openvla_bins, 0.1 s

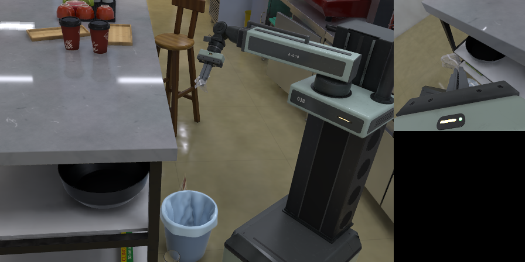R 19 -210 1840, -36 92 -16, -89 -29 34, 2. Camera 1787, 8 -85 -52

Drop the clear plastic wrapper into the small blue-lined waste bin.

128 132 130 128 128 128 0
